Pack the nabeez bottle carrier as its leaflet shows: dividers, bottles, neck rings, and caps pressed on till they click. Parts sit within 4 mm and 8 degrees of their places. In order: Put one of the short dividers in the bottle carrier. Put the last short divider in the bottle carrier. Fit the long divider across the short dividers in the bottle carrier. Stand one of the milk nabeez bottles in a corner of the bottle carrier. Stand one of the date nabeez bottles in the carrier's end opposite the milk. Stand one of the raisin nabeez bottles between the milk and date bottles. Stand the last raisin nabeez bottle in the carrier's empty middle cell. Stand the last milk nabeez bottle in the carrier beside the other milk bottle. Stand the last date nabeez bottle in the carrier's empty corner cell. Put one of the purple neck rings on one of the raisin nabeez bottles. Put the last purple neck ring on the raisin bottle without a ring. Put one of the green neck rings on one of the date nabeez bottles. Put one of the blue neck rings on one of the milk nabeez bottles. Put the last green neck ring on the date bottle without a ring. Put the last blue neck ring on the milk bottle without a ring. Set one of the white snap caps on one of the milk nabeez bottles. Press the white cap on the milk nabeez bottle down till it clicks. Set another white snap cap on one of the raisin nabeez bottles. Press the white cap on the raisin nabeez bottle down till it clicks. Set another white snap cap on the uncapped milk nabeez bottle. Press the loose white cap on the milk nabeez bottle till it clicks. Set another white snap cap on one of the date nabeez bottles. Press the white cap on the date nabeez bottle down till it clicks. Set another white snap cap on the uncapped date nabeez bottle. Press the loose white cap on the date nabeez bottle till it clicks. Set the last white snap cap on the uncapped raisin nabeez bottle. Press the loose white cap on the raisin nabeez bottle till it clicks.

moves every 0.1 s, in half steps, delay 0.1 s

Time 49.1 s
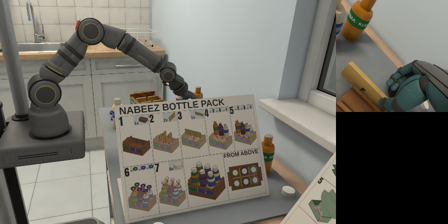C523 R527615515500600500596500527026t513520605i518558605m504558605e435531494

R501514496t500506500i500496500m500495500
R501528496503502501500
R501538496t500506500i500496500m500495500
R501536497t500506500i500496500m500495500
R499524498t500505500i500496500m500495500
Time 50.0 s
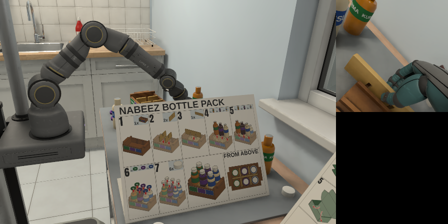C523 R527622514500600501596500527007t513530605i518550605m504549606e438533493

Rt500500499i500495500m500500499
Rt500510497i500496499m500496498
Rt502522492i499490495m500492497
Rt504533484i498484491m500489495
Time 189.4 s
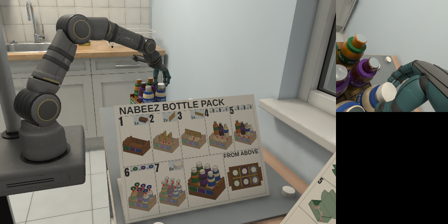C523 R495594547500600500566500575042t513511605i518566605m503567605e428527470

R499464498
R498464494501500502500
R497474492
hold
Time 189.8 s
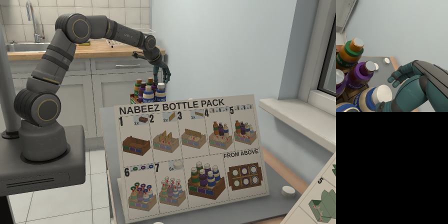C523 R495590547500600500566500575042t513512605i518566605m503567605e428526469

hold
hold
hold
Rt500507500i500494500m500494500
R500502500t500513500i500489500m500488500
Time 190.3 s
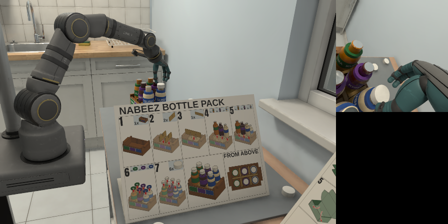C523 R495588546499600500566500575042t513512605i518566605m503567605e427526468

Rt500513500i500488500m500487500
R500504500t500503499i500498499m500499499
R501504497t500508498i499494499m500497499
R501504497t500503500i500497500m500497500
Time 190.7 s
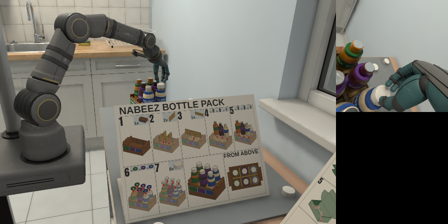C523 R495589546499600500566500575021t513522605i518556605m503557605e427526469

R501504497t500504499i500496500m500497500
R501506497t501509498i500494499m500495499
R501512497t500499500i499500500m500499500
R501522497t500504499i500497499m500498499
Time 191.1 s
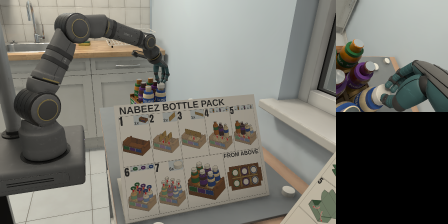C523 R495590546499600500566500575010t514529603i518551605m503553605e428526469

R501530497t499496502i500502501m500500501
R499536498t500501500i500499500m501500500
R499538498498500501500t500507498i500496499m500498500
R501534497t500511496i500493498m500497499
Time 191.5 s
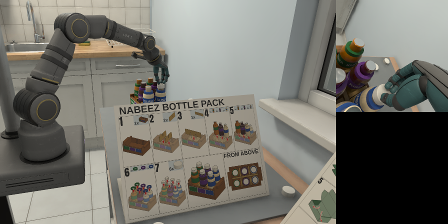C523 R495591546500600501566499575009t514529604i518550604m503551604e428526469

R501518497t500509497i500494498
R502502499t500508498i500495499m500498500e494502506
R504480501t500505499i500499500
R503462501i500501501
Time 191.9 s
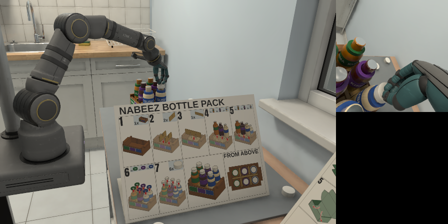C523 R495591546500600500566500575000t514534602i518544603m503548603e428526469

R502460499t500500501i500502501m500501501
Rt499492503i500507502m500504502
Rm500503501
Rt499493502
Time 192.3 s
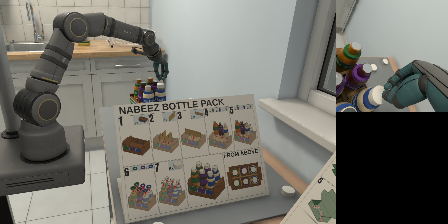C523 R495586546500600500566500575005t513532603i518549605m503551605e427525469

Rm500501500
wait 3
R515492487503504501500t500495500i500505500m500505500
R530488471503510503500t500489500i500510500m500510500
R561502444508520504500t500484500i500515500m500514500
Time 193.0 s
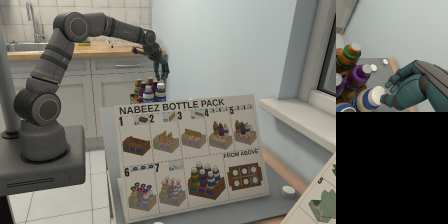C523 R495586546500600500566500575014t512526605i518553605m503553605e427525469

R585522421511530507500t500483500i500516500m500516500
R606544401513538508500
R616554392513542508500
R621560388515542508500
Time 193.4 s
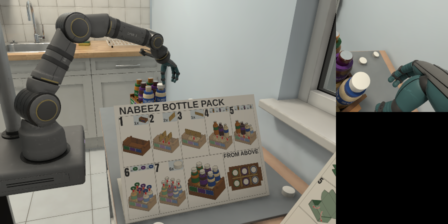C523 R506588536497600505575499566048t512509605i518570606m503569605e430525466

R621560388515542506500
R621560388516542505500
R619560389516542503500
R618562387518542503500
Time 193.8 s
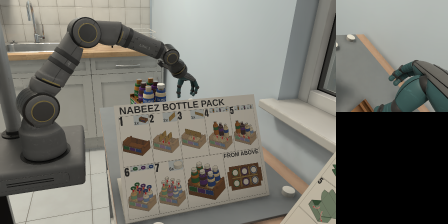C523 R524597519495599514588498547053t512506605i518572605m503572605e439529463

R618562387518542503500
R618562387517542501500
R619560389516542499500
R617562389516542499500
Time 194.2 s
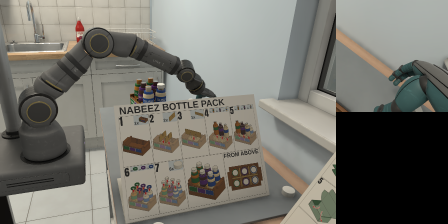C523 R543607502498597524597496525053t512506605i518572605m503572605e450536459

R617562389516542497500
R612562393516540497500
R603562403515536495500
R578558425511528496500
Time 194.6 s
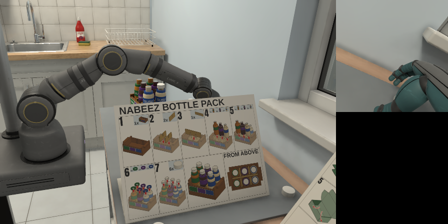C523 R562616485504595532600494503053t512506605i518572605m503572605e460549454

R553550449509520497500
R527534474
hold
hold
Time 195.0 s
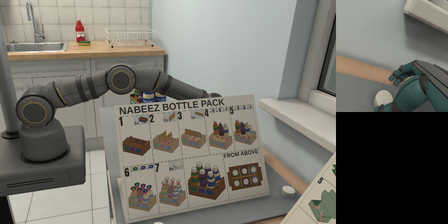C523 R572625475510593536599493489053t512506605i518572605m503572605e467561451

hold
R500500500
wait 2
R498510501t500504500i500495500m500495500
R498520501498500501500
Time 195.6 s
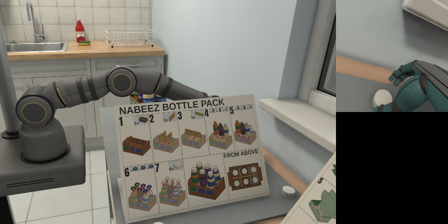C523 R573626475511592537599493489053t512506605i518572605m503572605e467562451

R498528501t500504500i500495500m500495500
R498528501t500504500i500495500m500495500
Rt500504500i500495500m500495500
R499510498t500504500i500495500m500495500
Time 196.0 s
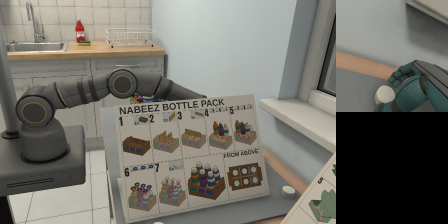C523 R572629475510593536599493489043t512510605i518566605m503566605e467564451

Rt500504500i500495500m500495500
Rt500504500i500495500m500495500
Rt500505500i500495500m500495500
Rt500505500i500494500m500495500
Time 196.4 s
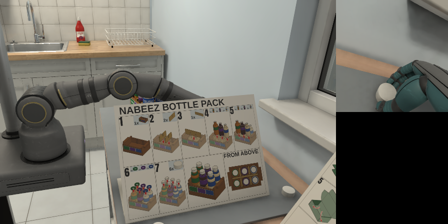C523 R572631475511593536599493489033t513514605i518560605m503560605e467564451

Rt500500499i500499500m500495500
Rt500505499i500496499m500499500
Rt501514498i500492498m500498499
R499496503t502521495i499488496m500496498
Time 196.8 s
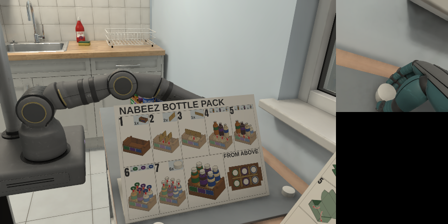C523 R572631475511593536599493489031t513514605i518558606m503557606e467564451

R491478509500496500500t502522495m500495498
R477456525500492500500i499486496m500493498
R448436553500482500500t501520495
R420424582500472500500
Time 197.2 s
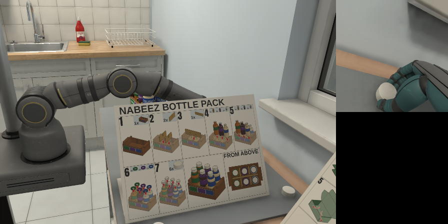C523 R571628476510593536599493490028t513517605i517558605m503557605e467562451

R397422604500466500500
R386422614500462500500
R382424619501460502500
R380424620501458502500e435422515
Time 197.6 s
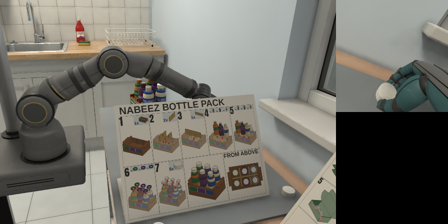C523 R558617490505593537600493505027t513517605i517558605m503557605e459546452

R380424620501458502500
R380424620501460502500
R380426620501460502500
R382426619500460500500
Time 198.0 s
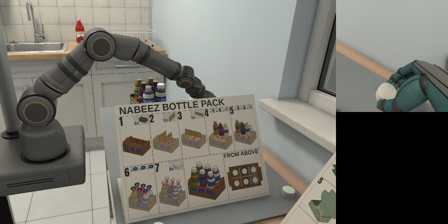C523 R539605510496593537596493527027t513517605i517558605m503557605e449534455

R382426619500460500500
R382426621500460500500
R380428622501460502500
R380434622501460502500
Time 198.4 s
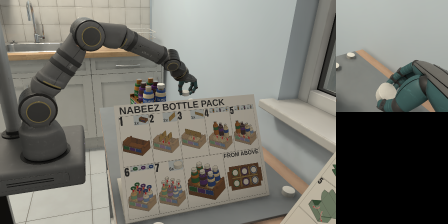C523 R520594529489593536588493547027t513517605i517558605m503557605e441528458

R387448616501460502500
R394464607500464500500
R407482594500468500500
R420498582500472500500
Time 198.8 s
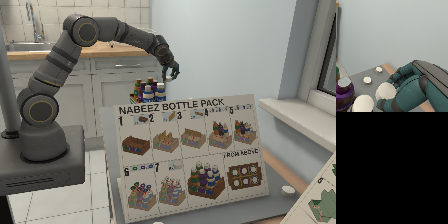C523 R502585547481593532576493565027t513517605i517558605m503557605e436527462

R437516563501478502500
R456528544501484502500
R476526523
R489516510
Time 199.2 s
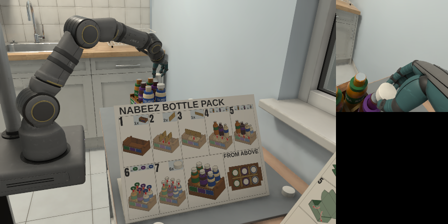C523 R491586559477593529567494574027t513517605i517558605m503557605e436528466

hold
R499500498502500499500
hold
hold
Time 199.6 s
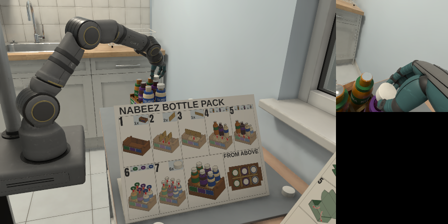C523 R489588560476593529566494575027t513517605i517558605m503557605e436529467

hold
R504504499495500497500
R504510501489500493500
R504516501t500520494
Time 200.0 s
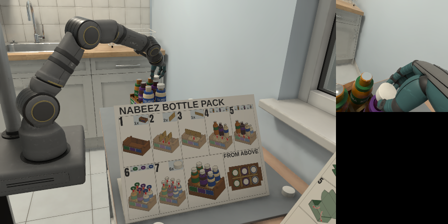C523 R489589560477593528566493575027t513517605i517558605m503557605e436529467

R503520501
R502522499
R501522497
R499518498
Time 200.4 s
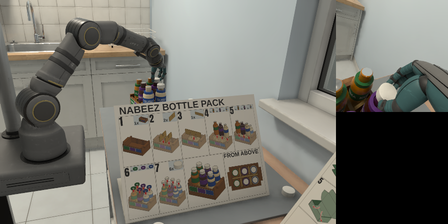C523 R490591560479595525566495575027t512517604i517557605m503557605e436530469

R501514497
hold
hold
hold
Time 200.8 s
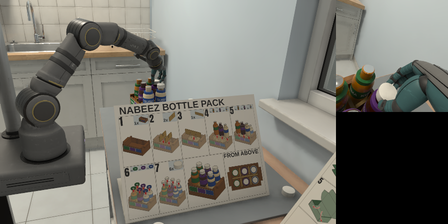C523 R489594560479595525565494575028t512516604i518558606m503557605e436530469

Rt501510499i500493499m501496499
Rt500499500i500499500m500499500
Ri500501500m500501500
Rt500499500i500502500m500502500
Rt500499500i500502500m500503500
Rt500498500i500503500m500503500
Rt500495500i500507500m500508500
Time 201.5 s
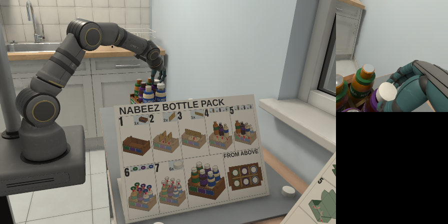C523 R489594560479595525565495575033t512514604i518560606m503559605e436530469

Rt500496500
Rt501499500
hold
R499484498497500499500
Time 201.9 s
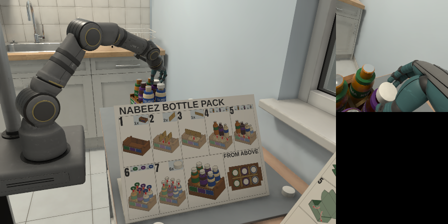C523 R489594560479595525565495575043t512511604i518566606m503566605e436530469

R499460498494500496500
R498448501485500486500
R494456502473500475500
R492476503465502470500
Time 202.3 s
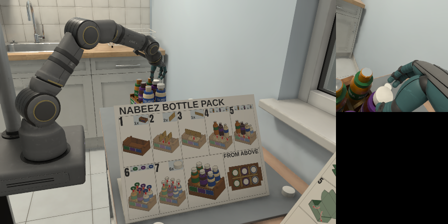C523 R489589560483596521565495576042t513512604i518567606m503567605e435530469

R491494503462502468500
R494502502470502474500
hold
R500502500491500492500
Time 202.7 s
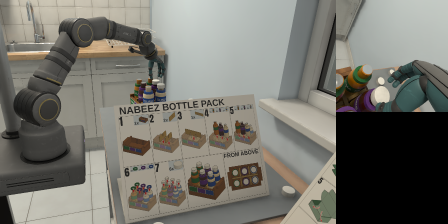C523 R489588560498600502565500576042t513512604i518567606m503567605e428530475

hold
R501500497
hold
Rt500504500i500497500m500497500
R501500497t500509500i500491500m500491500
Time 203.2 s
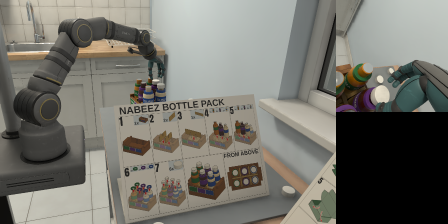C523 R489588560500600500565500576042t513512604i518567606m503567605e427530476

R499502498t500513500i500487500m500488500
R499504498t500512500i500488500m500488500
R499504498t500503500m500494499
R501504497t500503500m500496499
